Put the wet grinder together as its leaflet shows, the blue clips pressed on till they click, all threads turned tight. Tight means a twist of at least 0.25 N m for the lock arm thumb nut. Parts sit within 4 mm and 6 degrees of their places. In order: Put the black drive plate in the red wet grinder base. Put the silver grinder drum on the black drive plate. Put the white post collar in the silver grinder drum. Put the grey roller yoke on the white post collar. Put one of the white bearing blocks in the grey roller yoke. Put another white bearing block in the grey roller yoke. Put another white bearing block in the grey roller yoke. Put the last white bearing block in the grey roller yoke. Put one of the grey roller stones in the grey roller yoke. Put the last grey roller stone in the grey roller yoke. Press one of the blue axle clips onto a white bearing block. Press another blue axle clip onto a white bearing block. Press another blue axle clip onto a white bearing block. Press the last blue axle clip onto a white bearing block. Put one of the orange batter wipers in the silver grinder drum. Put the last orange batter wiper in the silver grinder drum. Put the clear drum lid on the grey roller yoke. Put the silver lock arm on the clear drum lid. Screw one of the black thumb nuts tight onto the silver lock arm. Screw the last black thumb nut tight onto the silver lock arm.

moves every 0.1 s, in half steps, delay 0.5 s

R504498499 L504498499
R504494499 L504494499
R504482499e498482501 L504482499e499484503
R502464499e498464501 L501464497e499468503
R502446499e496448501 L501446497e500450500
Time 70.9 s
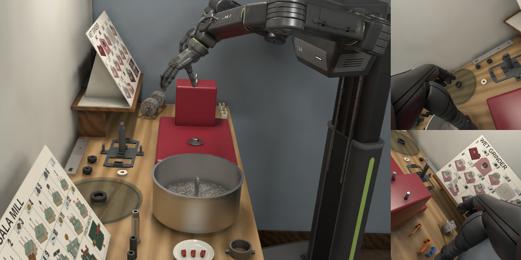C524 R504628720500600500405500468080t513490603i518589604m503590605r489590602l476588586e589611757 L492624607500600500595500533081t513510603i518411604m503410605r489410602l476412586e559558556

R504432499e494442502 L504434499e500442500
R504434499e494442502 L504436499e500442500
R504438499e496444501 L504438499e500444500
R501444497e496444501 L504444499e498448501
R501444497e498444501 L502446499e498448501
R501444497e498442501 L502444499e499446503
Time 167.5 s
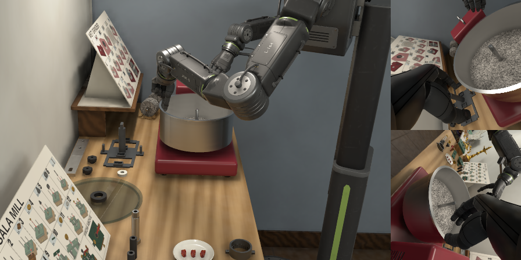C524 R524641666463593507473497404024t512521604i518558605m503558605r490558602l477560591e600593734 L480641611492600499526501403030t513490605i512432606m505463563r492466555l482467550e536604531

L489508493508452493500
L491510492511452495500
L493514490511452496500
L495514489513450496500
L496516489513450496500
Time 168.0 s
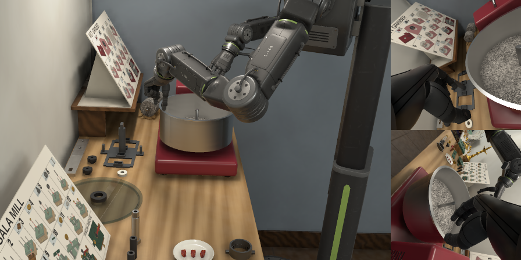C524 R524641666463593507473497404024t512521604i518558605m503558605r490558602l477560591e600593734 L477642611502600499555498416030t513490605i512432606m505463563r492466555l482467550e537608535

L496518489513450496500
L496518487511452496500
L496518489511452496500
L496518489513452496500
L496518489513452496500
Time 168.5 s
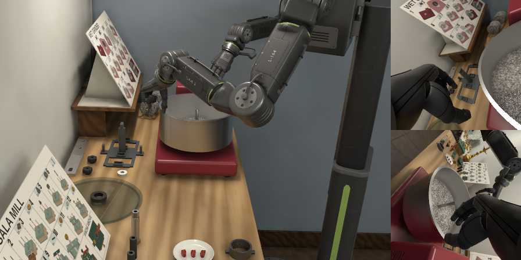C524 R524641666463593507473497404024t512521604i518558605m503558605r490558602l477560591e600593734 L475645609505600508580501440030t513490605i512432606m505463563r492466555l482467550e543613538

L492526488513452496500
L479546486512450498500
L464568484513450500500
L452584486511450501500
L446590488511450503500
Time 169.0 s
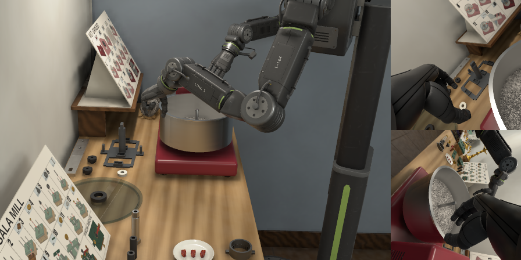C524 R524641666463593507473497404024t512521604i518558605m503558605r490558602l477560591e600593734 L474649607503598521597502474030t513490605i512432606m505463563r492466555l482467550e551619542

L444592488511452503500
L445594490511452503500
L445594490511452503500e473502569
L449588491511454503500e459494555
L453578492509458503500e452488542
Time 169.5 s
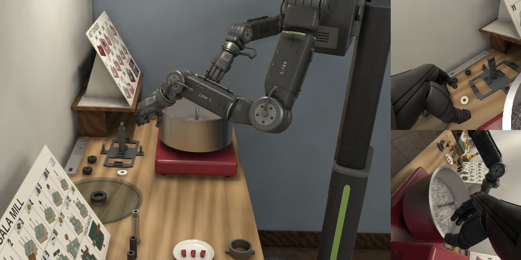C524 R524641666463593507473497404024t512521604i518558605m503558605r490558602l477560591e600593734 L466662605496595530600501510030t513490605i512432606m505463563r492466555l482467550e555624554

L462562493508466504500e454488535
L471546494505474503500e460488527
L482528495503484503500e471490520
Le483492512
L497504499501496502500
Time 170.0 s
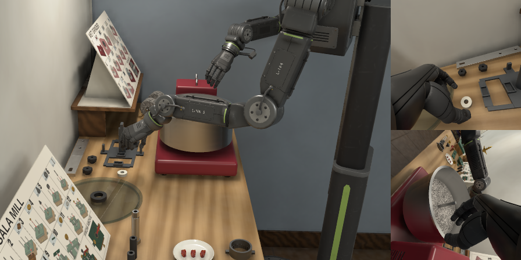C524 R524641666463593507473497404024t512521604i518558605m503558605r490558602l477560591e600593733 L454681603484593535591500542030t513490605i512432606m505463563r492466555l482467550e550625567

hold
hold
hold
hold
hold
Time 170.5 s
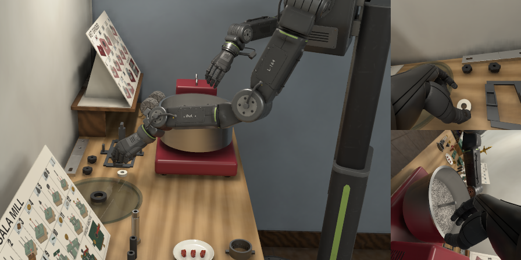C524 R524641666463593507473497404024t512521604i518558605m503558605r490558602l477560591e600593733 L450687602479591535585500552030t513490605i512432606m505463563r492466555l482467550e545623570

L501498497
L503498495
hold
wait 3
L500516500
L501534502t500497500i500503500
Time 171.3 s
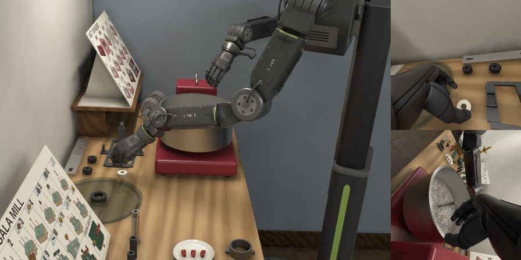C524 R524641666463593507473497404024t512521604i518558605m503558605r490558602l477560591e600593733 L450688602478591535585500553030t513490605i512432606m505463563r492466555l482467550e545623570

L501550502t500495500i500504500
L502552499t500497500i500502500
L502544499t500495500i500506500
L504530501t500496500i500506500
L504518501499500498500t500496500i500506500
L502508499t500496500i500506500
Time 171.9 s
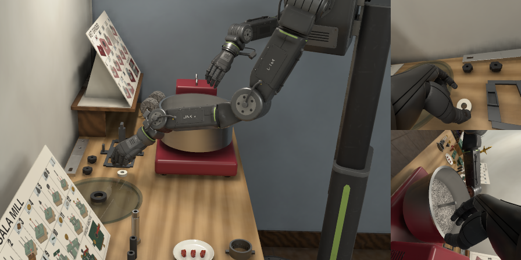C524 R524641666463593507473497404024t512521604i518558605m503558605r490558602l477560591e600593733 L450691602478591535585500553028t513489605i512433606m505463563r492466555l482467550e543622573

Lt500496500i500507500
Lt500499500i501503500
Lt500494499i501507498m500500499r500500499l500500499
Lt501489497i502512496m500500497r500500497l500500498
Lt501486497i502514496l501500498
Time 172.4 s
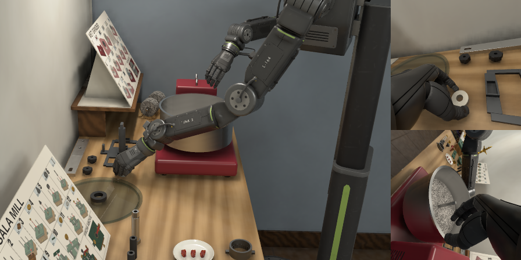C524 R524641666463593507473497404024t512521604i518558605m503558605r490558602l477560591e600593733 L450699602479591535585500553019t513483605i512440606m505463563r492466555l482467550e540620576

Lt501486497m500500497l501500498
L502486499m500500497r500500498l501499498
L504462501t501486497r500500498
L511428509501504502500t501487497i501511497m500500497r500500498l500500498e536518455
L524398522501508502500t501489498i500510498r500500498l500500498e545520444
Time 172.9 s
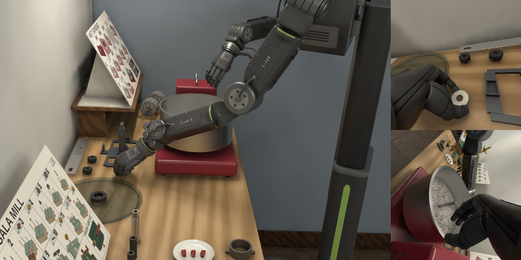C524 R524641666463593507473497404024t512521604i518558605m503558605r490558602l477560591e600593733 L450699602479591534585500553017t513482604i513443605m505463561r492466554l482467549e539620576

L536378535500512500500t502488497i501511497m500500497r500500498e545518444
L543368543502514499500t502486497i502513496r500500498l500500498e541512456
L543364545502514499500i502514496m500500498r500499498e529508466
L544364547502514499500t501486497m500499498l500499498
R502500499 L546366546502514499500
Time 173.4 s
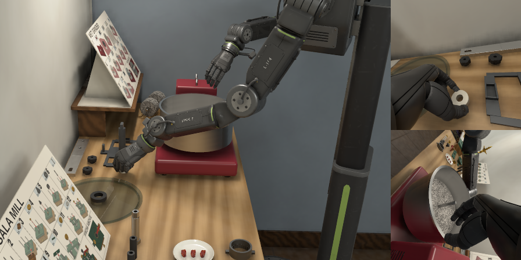C524 R523641666463593507473497404024t512521604i518558605m503558605r490558602l477560591e600593734 L450692603479592534585500552016t513482604i513443605m506463557r492466551l482467546e545623571

L553370548500516500500r500499499
L563382554500520500500
L574402556500526500500
L584426560502534499500e512500486
L593450561503542501500
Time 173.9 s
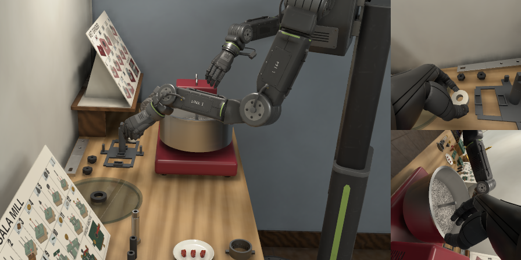C524 R524641666463593507473497404024t512521604i518558605m503558605r490558602l477560591e600593734 L459662612482591537590500544016t513482604i512443605m506462553r492465548l482466543e551625564

L599470561503548501500
L606486563503552503500
L610496562503554503500
L610506558503552503500
L606518544502548499500
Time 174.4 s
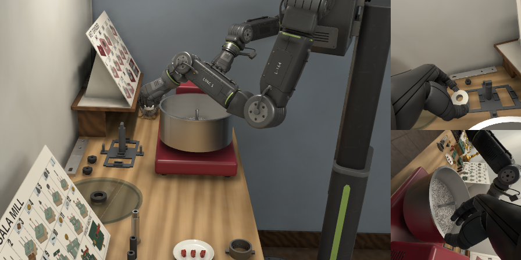C524 R524641666463593507473497404024t512521604i518558605m503558605r490558602l477560591e600593734 L472644623488591539596501529017t513482604i512443605m506462553r492465547l482465543e555625562

L596528524499538496500
L580532508498530494500e520494462
L558532497498520494500e515494466
L537524492500512494500
L519512494t500488497i502511497r499499499l500499500
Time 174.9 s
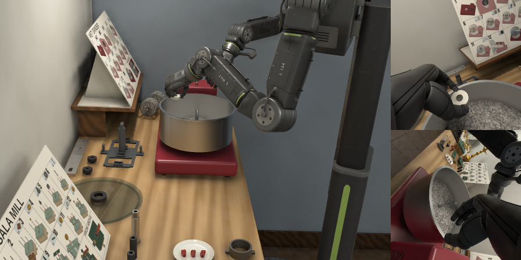C524 R524641666463593507473497404024t512521604i518558605m503558605r490558602l477560591e600593733 L493642635500591542600503494017t513482604i512443605m506462553r492465547l482465543e561626556

Lt500492499i501507499
Lt500494499i501506499m500500501r500500501l500500501
Lm500500502
hold
Lm500501502r500500501l501501501
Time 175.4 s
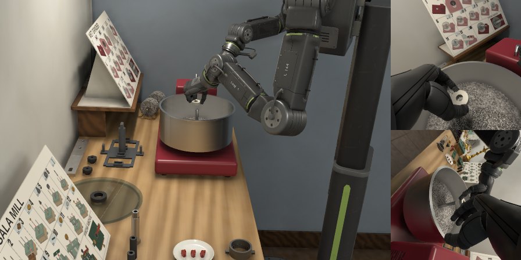C524 R524641666463593507473497404024t512521604i518558605m503558605r490558602l477560591e600593734 L507648637510591541597500477017t513482604i512443605m506462553r492465547l482465543e565625550

L501504497
L502510499501500502500
L504514499
L504514499
L501514497
L501514497
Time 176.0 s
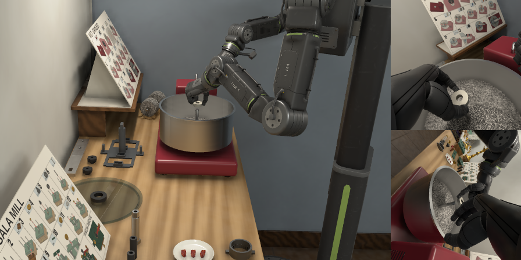C524 R524641666463593507473497404024t512521604i518558605m503558605r490558602l477560591e600593734 L508648637511591541597499477017t513482604i513442606m506463555r492464549l482466544e565625550

L501514497
L502514499
L502514499
L502514499
L501512497
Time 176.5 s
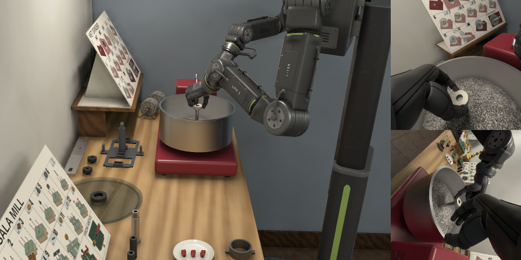C524 R524641666463593507473497404024t512521604i518558605m503558605r490558602l477560591e600593734 L508652637510591541597500477017t513482604i513442606m506463555r492464549l482466544e566625549

hold
hold
hold
L502512499
L502522499502500499500
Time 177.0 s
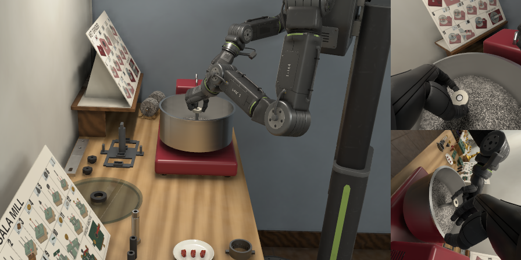C524 R524641666463593507473497404024t512521604i518558605m503558605r490558602l477560591e600593734 L508655637510591541597500477017t513482604i513442606m506463555r492464549l482466544e567625549

L502532499504502499500
L501534497
L501536497504500501500
L501536497504500501500
L501536497
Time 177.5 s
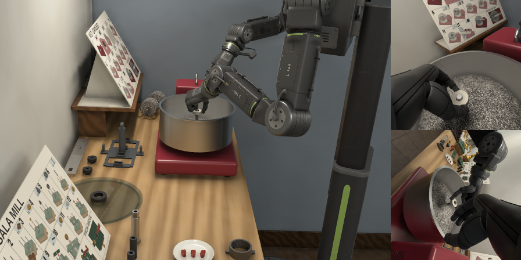C524 R524641666463593507473497404024t512521604i518558605m503558605r490558602l477560591e600593734 L508657637510591541597500477017t513482604i513442606m506463555r492464549l482466544e567625550

L501534497504500499500
L502532499
L502530499
L502528499
L503524497t501495499i501505499
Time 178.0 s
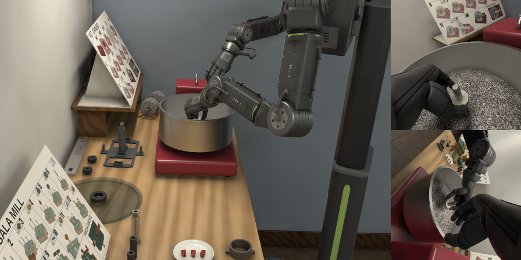C524 R524641666463593507473497404024t512521604i518558605m503558605r490558602l477560591e600593734 L508664637511589543597500476017t513482604i513442606m506463555r492464549l482466544e568625549

Lt500498500i500502500
L506504498t500501500i500499500
Lt500502500i500499500
Lt500502500i500499500
Lt500503500i500498500
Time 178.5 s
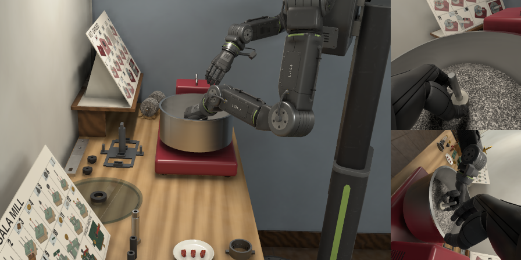C524 R524641666463593507473497404024t512521604i518558605m503558605r490558602l477560591e600593734 L508671637511589545597500476017t513482604i513442606m506463555r492464549l482466544e569625550

Lt500506500i500494500m500500501r500500501l500500501
Lt500506500i500491499m500500504r500500502l500500502
Lt500504500i500494499m500500505r500499503l500500503
L501488497m500500505r500501504
L501468497r500502503l500500502
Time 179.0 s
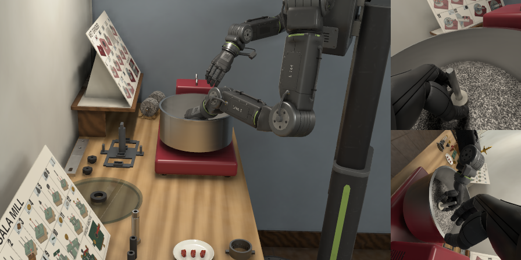C524 R524641666463593507473497404024t512521604i518558605m503558605r490558602l477560591e600593734 L508671637511589544597500476021t513485604i513438606m506463555r492464549l482466544e570625550

L501446497r500502503
L502430499i500501500m500500501r500501502l500500501e486496490
L502430499l500500501e484496490
L502442499
L502460499
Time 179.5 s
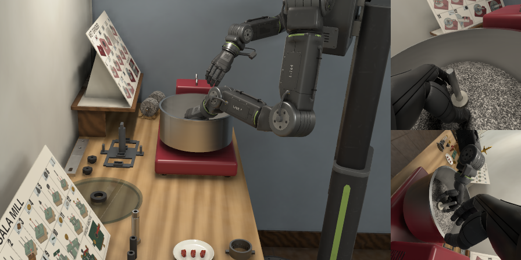C524 R524641666463593507473497404024t512521604i518558605m503558605r490558602l477560591e600593734 L508669637511589545597500476030t513489604i513431605m506463561r492465553l482466548e570625550

Ll501501501
hold
hold
hold
hold
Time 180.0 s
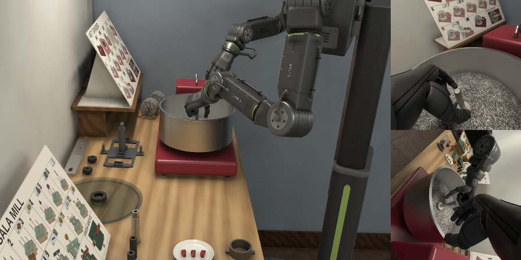C524 R524641666463593507473497404024t512521604i518558605m503558605r490558602l477560591e600593734 L508657637511589544597500476029t513490604i513432605m506463562r492466555l482466549e567624548

Lt500502500i500497501m500500503r500500501
Lt500508501i502490501m499499516r500501509l500501503
Lt500515500i504485500m498483534r499493530l500501520
Lt500518499i505485499m498455538r496466545l498483538
Lt500514498m499454526r498449536l493454535
Li502493499r499451517l493448517
Lm500484500r500475502l496465501
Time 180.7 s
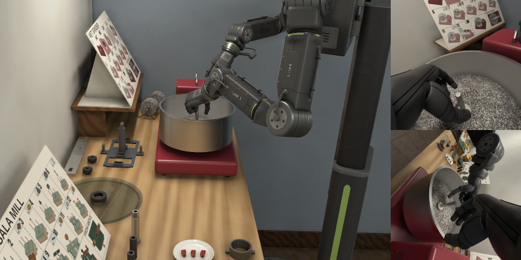C524 R524641666463593507473497404024t512521604i518558605m503558605r490558602l477560591e600593734 L508656637511589544597500476033t513492605i513428606m505464567r492467557l482467550e567624548

Lm500491500r500489499l500484495
L499496498t500498501i500502501m500502500r500499499l501508502
L490482501t500492501i500507501m500511500r500506499l501510504
L474464504498498501500t500488502i500512501r500510499l500511503
L450444507496498501500t500488501i500511500m500511500r500511500l500510500
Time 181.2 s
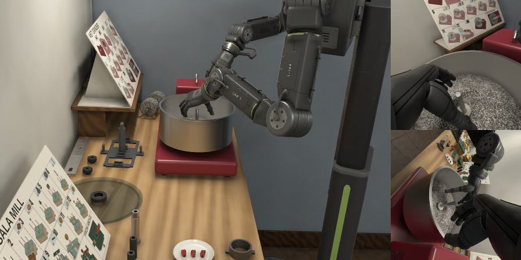C524 R524641666463593507473497404024t512521604i518558605m503558605r490558602l477560591e600593734 L508656637511589544597500476081t513511603i518412605m503414605r489414603l476418589e567624548

L428430510496496501500i500510499m500512500r500512500l500509499
L407428510492492500500t500496499i500510500m500512500r500512500
L392436511486488502500t500496499i500511500m500512500r500512500l499505499
L383454507482484503500t500492499i500512500r500512500
L377472507478480505500t500491500i500505500m500505500r500505500
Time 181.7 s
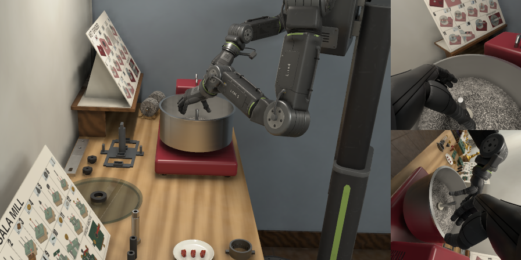C524 R524641666463593507473497404024t512521604i518558605m503558605r490558602l477560591e600593734 L504652637511589544597500477064t513500606i518424606m503424605r489422602l477431593e564624550

L373492504476478503500t500490500i500506500m500504500r500505500
L372508505474478504500t500492500i500501500m500501500
L375528503477480505500t500496499i500505499m500503499e426464565
L382546504481482506500t500498500i500502500m500501500e435462560
L394566502487488504500t500499500i500501500
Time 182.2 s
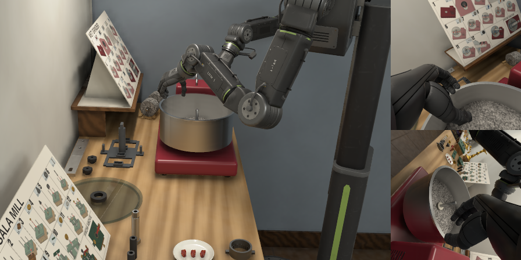C524 R524641666463593507473497404024t512521604i518558605m503558605r490558602l477560591e600593734 L479641639506594534599499487037t513489605i518439606m503440605r489439602l477440592e546623561

L410578501t500494499i500502500m500501500e452466542
L429580499t500498500i500499500m499500500e457468530
L447574498t500497500i500501500m500501500e466472525
L463558497i500499500m500499500
L478542496t500499500
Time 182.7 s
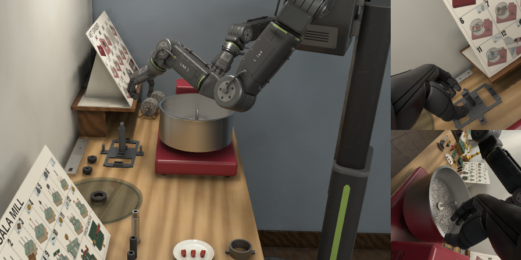C524 R524641666463593507473497404024t512521604i518558605m503558605r490558602l477560591e600593734 L456647640501598522600499499028t513483605i518443605m503442605r489442602l477440592e531615575

L489524497
L495512497
hold
hold
hold
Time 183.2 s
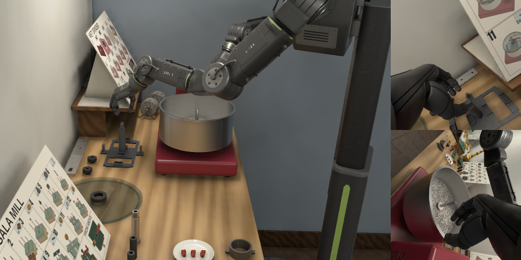C524 R524641666463593507473497404024t512521604i518558605m503558605r490558602l477560591e600593734 L444662640501598520600499500024t513479604i518443605m503442605r489442602l477440592e524610580

L504516499
L504532499t500498500i500503500m500503500r500503500l500503500
L504544499t500497500i500502500m500501500
L502546499t500492498i500504499m500502499r500505500l500505500
L502538499t500496500i500504500m500504500r500504500l500504500
L504528499t500497500i500504500r500505500l500505500
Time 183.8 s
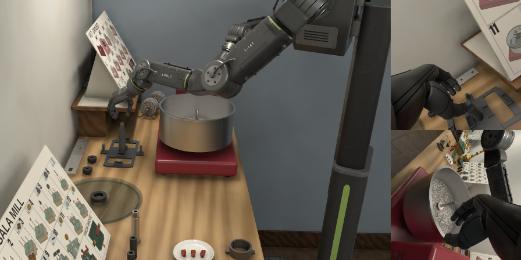C524 R524641666463593507473497404024t512521604i518558605m503558605r490558602l477560591e600593734 L444663640500598521600500500024t513479604i518442605m503442605r489442602l477440592e524610581

L504516499m500504501r500506500l501505500
Lt500498500i500504500m500505500r500506500l501505500
Lt500497500i500504500m500505500r500506500l500505500
Lt500497500i500503500m500506499r500506500l500505500
Lt500497501i500499500m500506500l500505500
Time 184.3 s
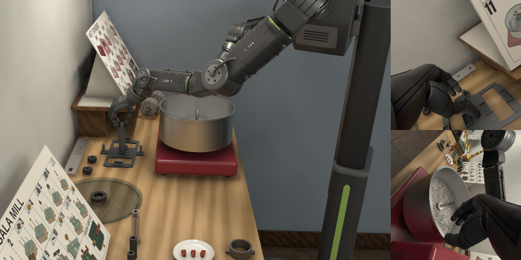C524 R524641666463593507473497404024t512521604i518558605m503558605r490558602l477560591e600593734 L444672641500598521600500500014t513473604i518448605m503446605r489448602l476446592e524609585

Lt500498499i500502499m500501499r500501500l500502500
Lt500493497i500504498m500501498
Lt501488495i499507498m500502498
R501496504499504503500 L502494487t501489496i499505498
R500494513495512504500 L503482463t501490497m501504499
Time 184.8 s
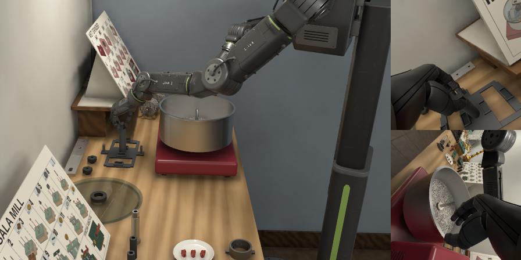C524 R524641666463593507473497404024t512521604i518558605m503558605r490558602l477560591e600593734 L444673641500598521600500500008t513472605i518451605m503452606r489457603l477454592e524609585

R499490523492522507500 L504458446i500506498
R496488535486532509500 L507426441503500501500r500501500
R496484541484540509500 L508396451l500501500
R496484547481544512500 L507374468e490492442
R495484552481546512500 L506358486e479482460
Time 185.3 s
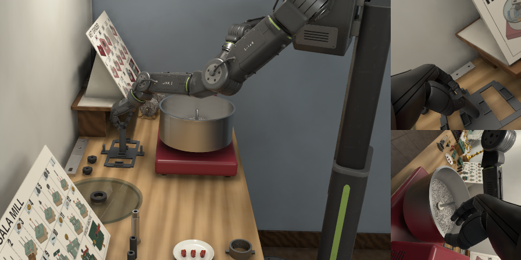C524 R524641667462592507471495404024t512521604i518558605m503558605r490558602l477560591e601593734 L444673639500598520600500500006t513470604i517451605m503451605r489456603l477455592e525610583

R493484552481546514500 L506352494e473474473
R493484552481546512500 L507350496499500498500e468472485
R493484550481546512500 L507350496e464466492
R495484550481546512500 L509348501e444440476
R495484550481546514500 L513346508500502500500e411384442
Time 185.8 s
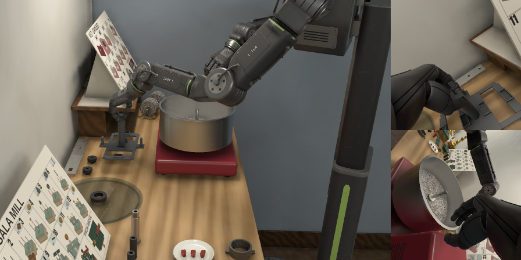C524 R522638674459591507450484415024t512521604i518558605m503558605r490558602l477560591e612593735 L445656630499598521600501500006t513470604i518452605m504451606r489457603l476456592e525611569

R495484550483546514500 L522366516501502504500e408362428
R493484550483546514500 L530398522503504510500e430380438
R493482550481546512500 L539434530508508518500e462420458
R493482552481546512500 L543460537511514528500e487464471
R495484552481546512500 L545480544511518536500e504496480
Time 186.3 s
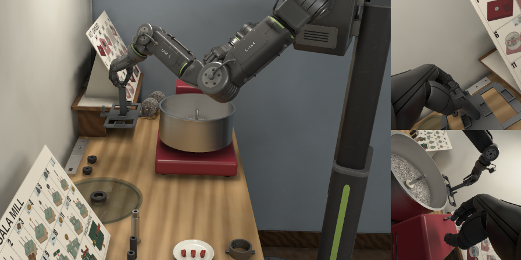C524 R520635686453588509426467442024t512521604i518558605m503558605r490558602l477560591e623596732 L446622631499598521600501500006t513470604i518452605m504451606r489457603l476456592e516602564

R495484552481548512500 L547496550513518542500e513520489
R495484550481548512500 L548506552513518540500
R493484552483548512500 L545512549513516536500
R493484550483548512500 L538512541511514528500e524542509
R493484550483546512500 L530512530507510521500
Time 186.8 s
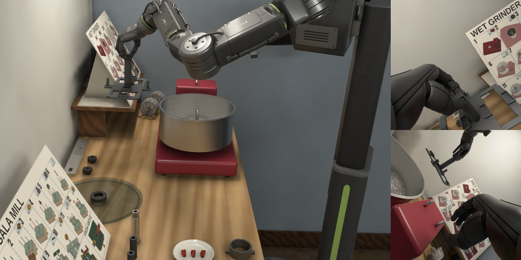C524 R518632696450586512416455469024t512521604i518558605m503558605r490558602l477560591e631604724 L452608636488596525599514495006t513470604i518451605m504451606r489457603l476456592e508586554

R493486546483544512500 L521506519504506513500
R496488539485538511500
R497490530488530508500
R498492521491522505500
R498492513495516504500
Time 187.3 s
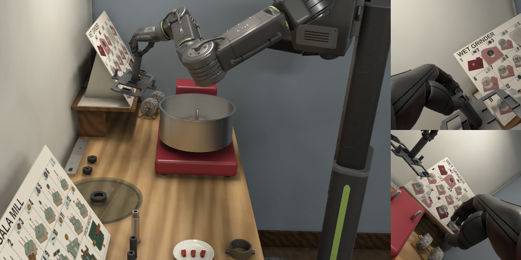C524 R517628708447583518417445508024t512521604i518558605m503558605r490558602l477560591e633615710 L460610647467588535591540486006t513470604i518451605m504451606r489457603l476456592e512593555

hold
hold
R502498499 L502498499501500502500
hold
Lm500505497
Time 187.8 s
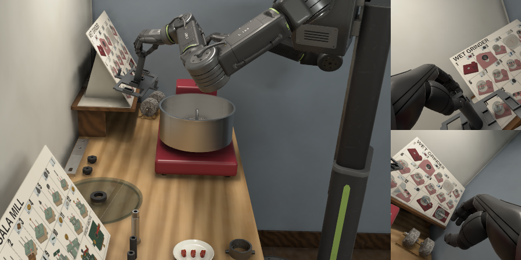C524 R516626715447582521423443529024t512521604i518558605m503558605r490558602l477560591e630621700 L461611649465586536589543485006t513470604i518451605m504451606r489457603l476456592e513595555

hold
hold
hold
hold
R503498497
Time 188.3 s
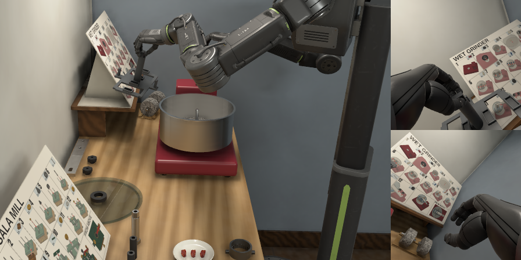C524 R515626715447582522424442531024t512521604i518558605m503558605r490558602l477560591e630622698 L461611649465586536589543485006t513470604i518451605m504451606r489457603l476456592e513595555

hold
hold
R501498497
Li500507498m500503499
hold
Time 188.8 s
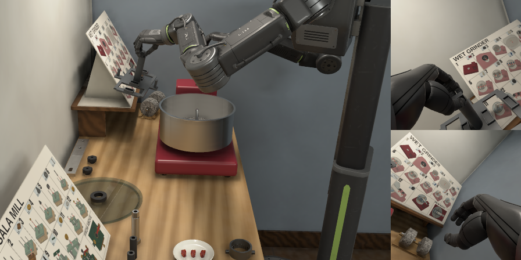C524 R515626715447582522424442531024t512521604i518558605m503558605r490558602l477560591e630622698 L461611649465586536589543485006t513470604i518451605m504452605r489457603l476456592e513595555

B499499501
B495495509
B487487523
B478477539
B470468553
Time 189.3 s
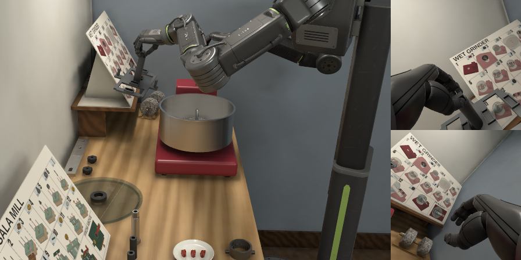C524 R515626715447582522424442531024t512521604i518558605m503558605r490558602l477560591e630622698 L461611649465586536589543485006t513470604i518451605m504451606r489457603l476456592e513595555

B465461563
B462457569
L501498504 B462457570
L496500501 B464459567
B467464559
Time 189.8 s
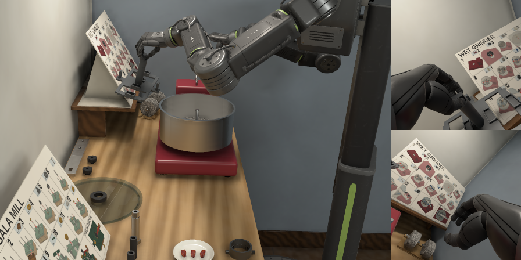C524 R515626710446582518422443525024t512521604i518558605m503558605r490558602l477560591e633622705 L466611640462586534590543493006t513470604i518451606m504451606r489457603l476456592e531595550

B473471548
B481480534
B491490517
hold
hold
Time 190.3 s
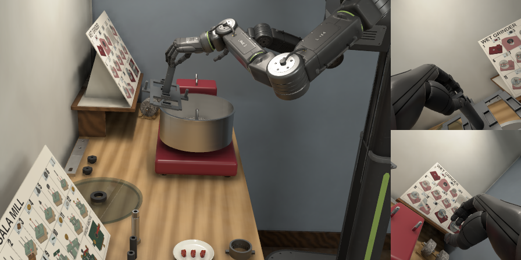C524 R521626700442582503418442505024t512521604i518558605m503558605r490558602l477560591e634622722 L492611619454586523589543515006t513470604i518451606m504451606r489457603l476456592e574595547

hold
hold
hold
hold
hold
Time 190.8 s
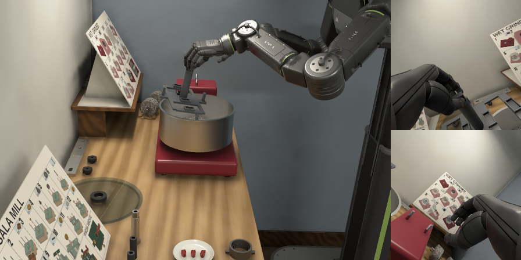C524 R523626696443582499418443498024t512521604i518558605m503558605r490558602l477560591e634622726 L500611613453586519588543522006t513470604i518451606m504451606r489457603l476456592e585595548

hold
hold
hold
hold
L505502517500504494500
